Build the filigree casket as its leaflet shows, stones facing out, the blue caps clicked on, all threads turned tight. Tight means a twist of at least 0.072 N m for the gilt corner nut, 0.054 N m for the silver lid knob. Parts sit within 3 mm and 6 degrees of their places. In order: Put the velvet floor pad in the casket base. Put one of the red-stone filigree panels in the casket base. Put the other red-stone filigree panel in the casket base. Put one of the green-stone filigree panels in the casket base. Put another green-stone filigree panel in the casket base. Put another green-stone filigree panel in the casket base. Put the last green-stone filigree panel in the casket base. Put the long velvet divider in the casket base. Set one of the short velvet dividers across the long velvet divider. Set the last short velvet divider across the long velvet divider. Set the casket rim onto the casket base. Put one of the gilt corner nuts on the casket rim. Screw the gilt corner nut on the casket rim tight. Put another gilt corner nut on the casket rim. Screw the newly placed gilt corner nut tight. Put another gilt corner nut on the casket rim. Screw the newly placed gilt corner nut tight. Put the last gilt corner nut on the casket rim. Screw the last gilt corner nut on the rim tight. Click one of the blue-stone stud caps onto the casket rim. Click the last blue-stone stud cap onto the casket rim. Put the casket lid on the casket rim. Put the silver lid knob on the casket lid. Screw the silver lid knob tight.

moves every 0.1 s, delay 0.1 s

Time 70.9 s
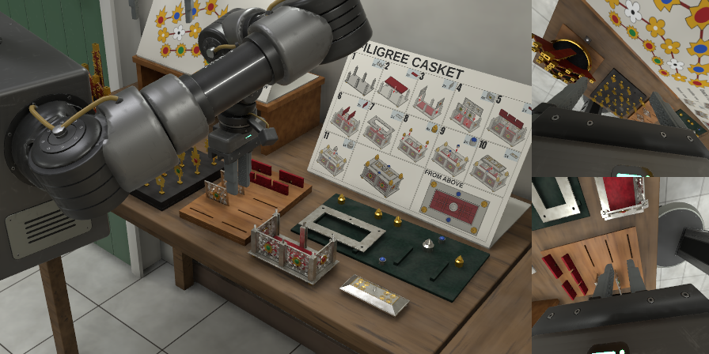C532 R482677529500600500441500419024e517580484 L442629618500600500598500480110e381545599

R480501529501499500500
R485506521
R489510515
R494510509
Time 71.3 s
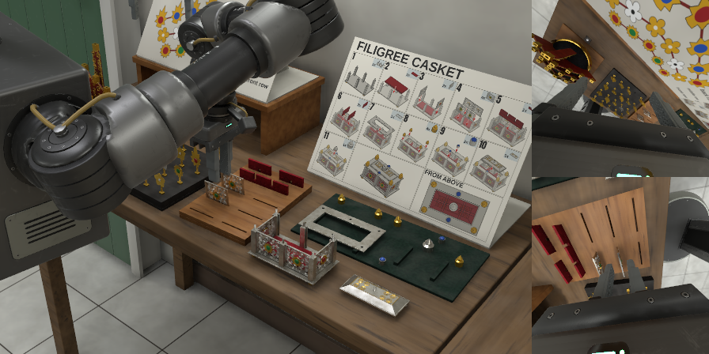C532 R476679537500600500442500419024e510583493 L442629618500600500598500480110e381545599

R498508504
R500505501
hold
hold
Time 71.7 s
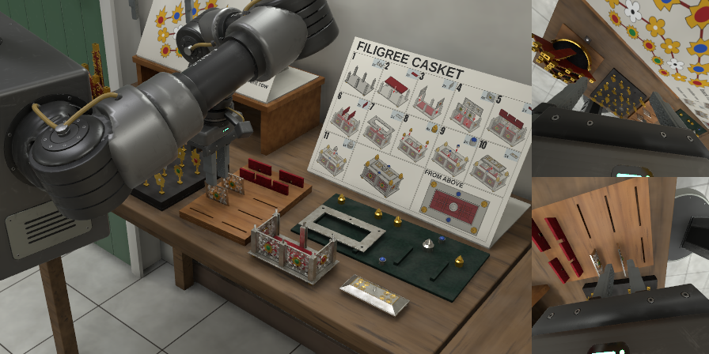C532 R475681538500600500442500419024e509585495 L442629618500600500598500480110e381545599

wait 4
R500503499
R499506500
R499509500e498503503
R500509500
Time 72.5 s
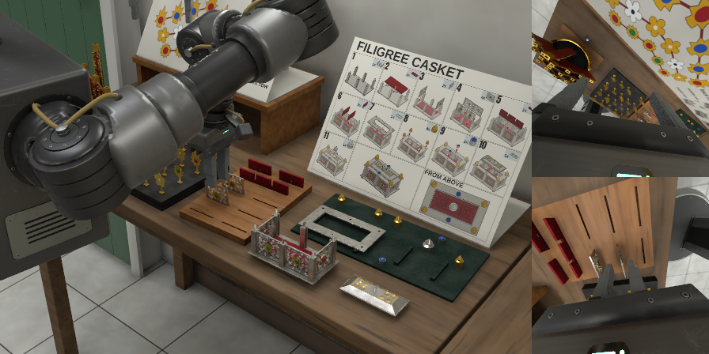C532 R475684538500600500442500419024e509586495 L442629618500600500598500480110e381545599

R500508500
R500507500
R500505500
hold
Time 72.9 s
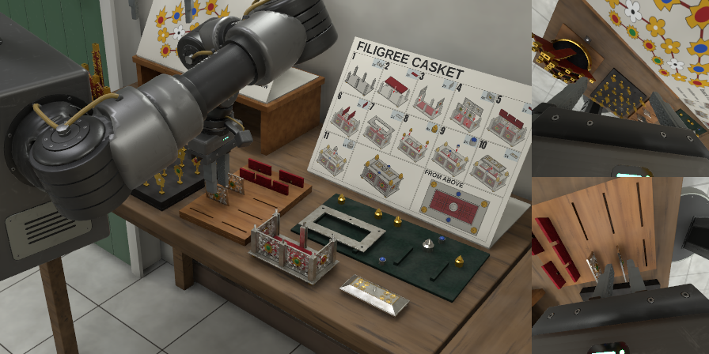C532 R475686538500600500442500419024e509588496 L442629618500600500598500480110e381545599

hold
R499499499500499500476
hold
R500500500
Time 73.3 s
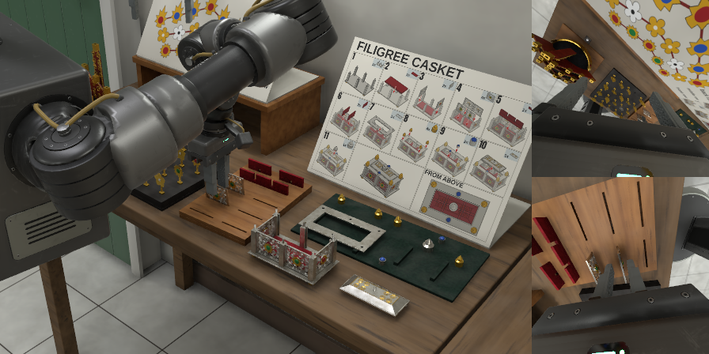C532 R475687538500600500442500418019e509588496 L442629618500600500598500480110e381545599

hold
hold
hold
R500495500
R500488499
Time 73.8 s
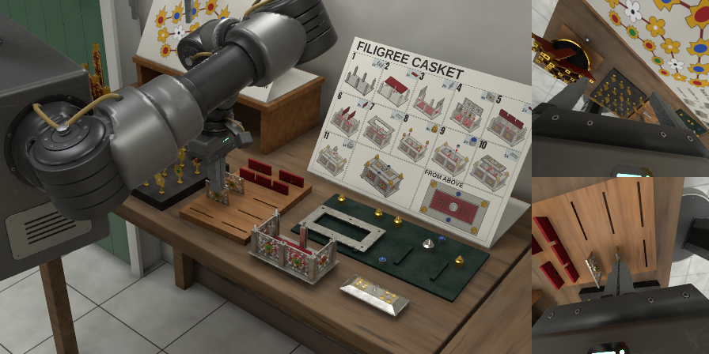C532 R475686538500600500442500418001e509588496 L442629618500600500598500480110e381545599

R502476498500497500500
R504467496500493500500
R507464494500487500500
R510469491500480500500
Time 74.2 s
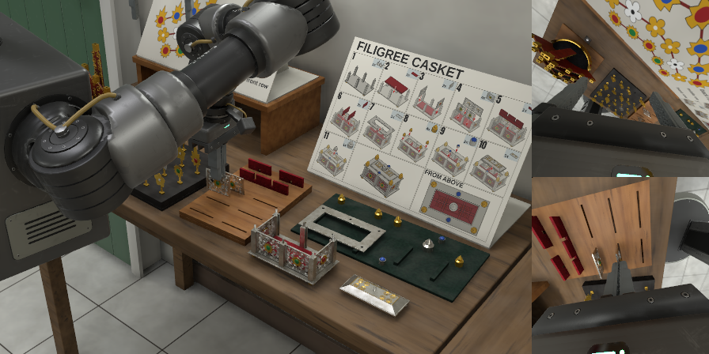C532 R476675537500600500448500414001e510578491 L442629618500600500598500480110e381545599

R514480488499473500500
R518490484499467500500e507484481
R522496481500459500500e510487477
R524499478500454500500e512491475
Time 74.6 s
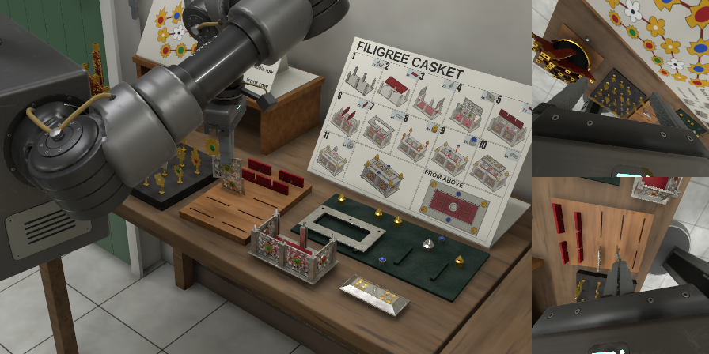C532 R484668530500600500498500400001e513571482 L442629618500600500598500480110e381545599

R527500476500449500500e514493472
R528500475500446500500e513493471
R529500475500445500500e512494471
R529499475500445500500e511494470
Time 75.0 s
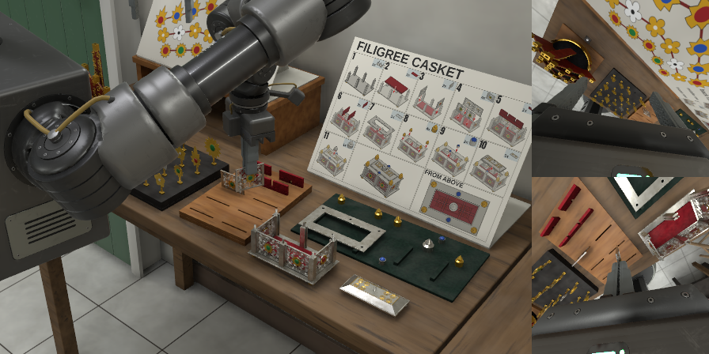C532 R494668521500600500561500421001e519569470 L442629618500600500598500480110e381545599

R529499475500445500500e510495470
R528500475500445500500e509496471
R528500475500446499500e508496472
R528499476500447499500e510502471
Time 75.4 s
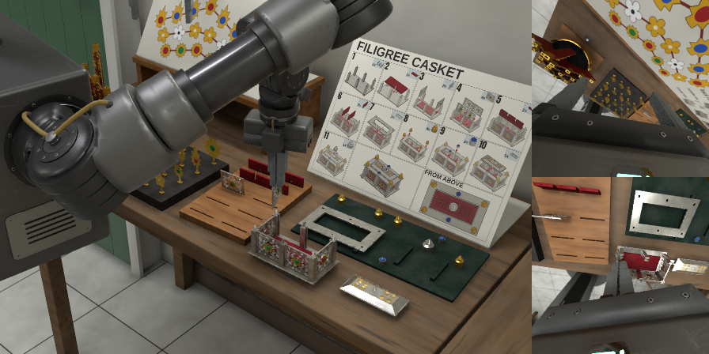C532 R507668511500600500599500489001e523567457 L442629618500600500598500480110e381545599

R525500478499451500500e511508473
R522501480499457500500e509507476
R519500484500464500500e509509477
R515499487500470500500e508510481
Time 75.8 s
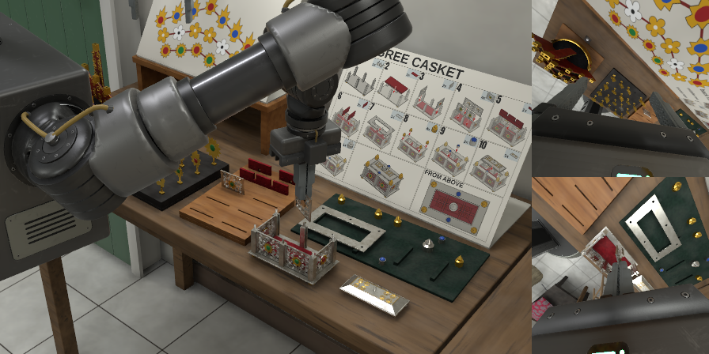C532 R518668501500600500580500559001e527570446 L443629618500600500598500480110e381545599

R511502490500477500500e504506488
R508504493500484499500
R504505496500491499500
R501504498
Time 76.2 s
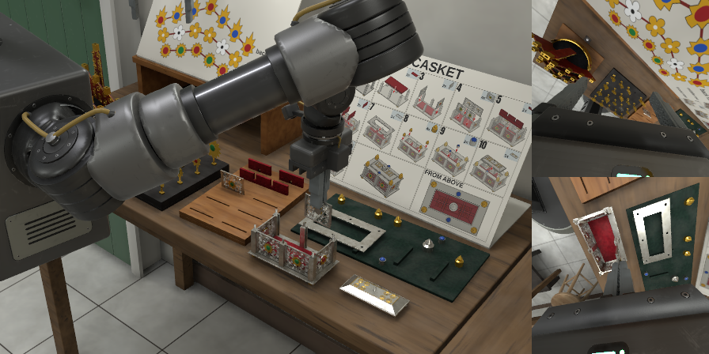C532 R522669498500600500563500578001e528572443 L442629618500600500598500480110e381545599

R501503499500499500500
hold
hold
hold
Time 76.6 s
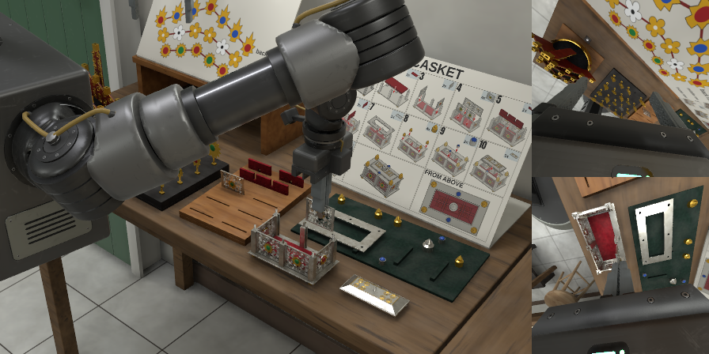C532 R522670497500600500562500579001e529572442 L442629618500600500598500480110e381545599

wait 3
R499501500
R499503501
R500505501
R500505500
R499505500
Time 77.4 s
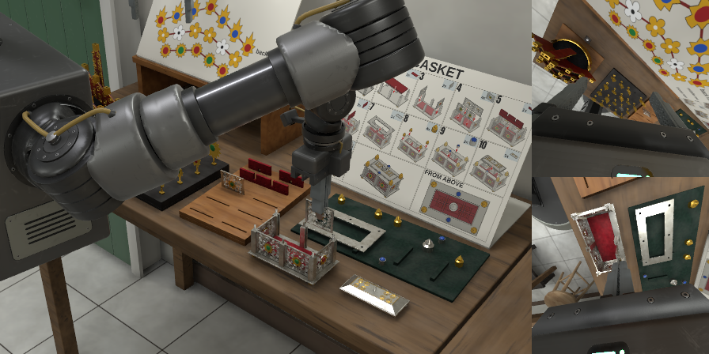C532 R522671498500600500562500579001e529574443 L442629618500600500598500480110e381545599

R499505500
R500505500
R500505500
R500505500
